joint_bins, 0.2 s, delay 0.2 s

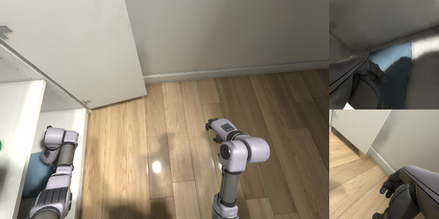R joints -15 -6 139 8 -89 -21, 350 -221 354, 0 0 -100, 94 34 0, 40, tips 15 19 124, 23 74 125, 5 74 125, -13 74 122, -34 75 109. L joints 8 25 53 -9 -86 128, 306 604 139, -2 6 -100, 69 -72 -5, 48, tips 15 -16 124, 23 -78 125, 5 -79 125, -14 -79 122, -35 -79 109. Torso joints 13. Base. Camera 216 -2 1020, 36 -1 -93, -4 -100 0

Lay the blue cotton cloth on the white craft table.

128 128 128 128 128 128 108 128 128 128 128 128 128 128 128 128 128 128 128 128 128 128 128 128 128 128 128 128 128 128 128 128 128 128 128 128 128 128 128 128 128 128 128 128 128 128 128 128
